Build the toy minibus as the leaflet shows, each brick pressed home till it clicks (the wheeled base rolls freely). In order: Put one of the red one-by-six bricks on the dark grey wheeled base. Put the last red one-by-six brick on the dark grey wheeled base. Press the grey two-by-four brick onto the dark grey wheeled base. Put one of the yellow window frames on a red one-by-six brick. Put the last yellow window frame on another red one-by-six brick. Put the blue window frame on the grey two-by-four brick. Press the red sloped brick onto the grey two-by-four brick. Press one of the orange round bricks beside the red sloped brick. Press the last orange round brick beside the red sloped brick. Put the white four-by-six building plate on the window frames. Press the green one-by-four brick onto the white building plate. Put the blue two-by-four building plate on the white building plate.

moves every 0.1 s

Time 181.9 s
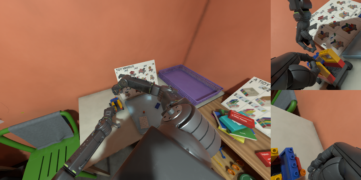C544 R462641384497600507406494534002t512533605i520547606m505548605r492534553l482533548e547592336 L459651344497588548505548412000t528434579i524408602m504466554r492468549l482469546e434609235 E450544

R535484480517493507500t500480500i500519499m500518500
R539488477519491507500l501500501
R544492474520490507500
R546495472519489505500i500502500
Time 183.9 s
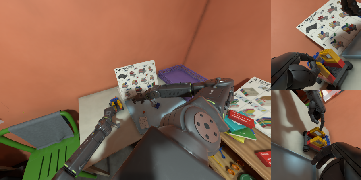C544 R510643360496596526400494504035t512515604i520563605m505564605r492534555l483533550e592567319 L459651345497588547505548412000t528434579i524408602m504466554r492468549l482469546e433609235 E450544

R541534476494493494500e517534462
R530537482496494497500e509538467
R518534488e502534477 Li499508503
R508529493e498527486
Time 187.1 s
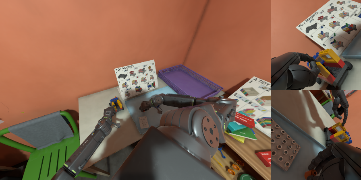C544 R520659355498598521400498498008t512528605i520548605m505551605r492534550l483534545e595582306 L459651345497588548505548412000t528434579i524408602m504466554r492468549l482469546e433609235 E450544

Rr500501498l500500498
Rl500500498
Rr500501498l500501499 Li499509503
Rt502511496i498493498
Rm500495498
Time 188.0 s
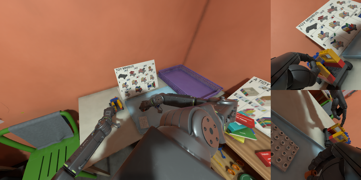C544 R520657355498598521400498498008t512528604i520548606m506550605r491536547l482535543e595583305 L459651345497588548505548412000t528434579i524408602m504466554r492468549l482469546e433609235 E450544

R493459501500498500500e501513485
R483452505501495500500t503513496e496512497
R472449509503491500500 Li498509503
R459452512505487501500
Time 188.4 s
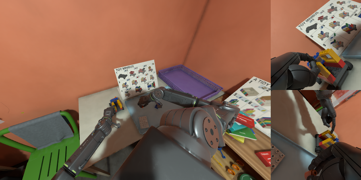C544 R517645356497598522400498495008t513528604i520548606m506550605r491536547l482535543e595586303 L459651345497588548505548412000t528434579i525408602m504466554r492468549l482469546e433609235 E450544

R450458515507484502500
R442467517509482503500 Li498509503
R439475517510481503500
R441482517510481503500
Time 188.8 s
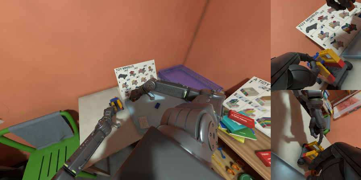C544 R501632361491596528403497478008t513528604i520548606m506550605r491536547l482535543e587580319 L459651345497588548505548412000t528434579i524408602m504466554r492468549l482469546e433609235 E450544

R446487517509483503500
R449491519507484502500
R445495521504483500500
R438499522500482498500
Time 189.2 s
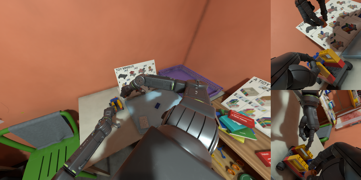C544 R481628368483593533409498458008t513528604i520549606m506550605r491536547l482535543e574580331 L459651345497588548505548412000t528434579i524408602m504466554r492468549l482469546e433609235 E450544

R432503521495480496500
R430507519492480494500e399527522 Li499508502
R433513517489480492500e395506521
R439519515488481492500e396488518
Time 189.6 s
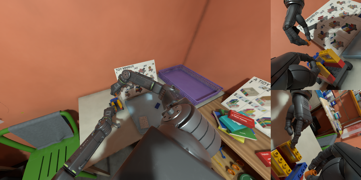C544 R461631375482596522420499440008t513528604i520549606m506550605r491536547l482535543e545591337 L459651344497588548505548412000t528434579i524408602m504466554r492468549l482469546e433609234 E450544

R448527513489484492500e398479510
R461531510492488494500e409477501
R476533506496492496500e430482494
R488531502e451489491
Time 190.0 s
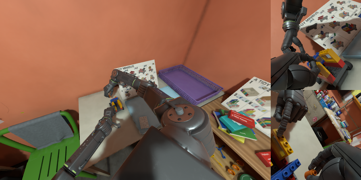C544 R448641378487599508430497428008t513528604i520549606m506550605r491536547l482535543e516585339 L460651344497588548505548412000t528434579i524408602m504466554r492468549l482469546e434609234 E450544

R496527500
R499520499 Li498509503
hold
Rt501512496i498491497
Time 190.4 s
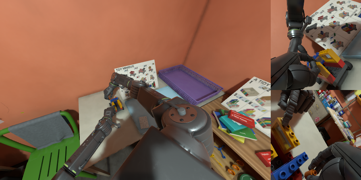C544 R446648379487599508431497427008t513528604i520549606m506550605r491536547l482535543e507584337 L460651344497588548505548412000t528434579i524408602m504466554r492468549l482469546e434609235 E450544

R500501498
hold
hold
hold
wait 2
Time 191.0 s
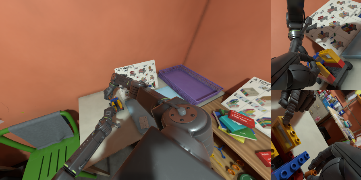C544 R446649379487599508431497427008t513528604i520548606m506550605r491536547l482535543e507584337 L460651344497588548505548412000t528434579i524408602m504466554r492468549l482469546e434609235 E450544

hold
R501498497
hold
hold
R501499498
